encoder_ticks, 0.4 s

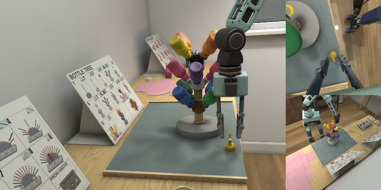R joints -56 42 -4 106 5 32 118, 319 384 75, 0 0 -100, -94 -35 0, 36. Torso joints 414. Base. Camera 58 1218 458, 55 -79 -28, -83 -55 -8
1413,2528,2007,3251,2102,2417,3396,36,414,0,0,2048

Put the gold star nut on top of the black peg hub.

1414,2556,2008,3246,2105,2394,3393,1,414,0,0,2048
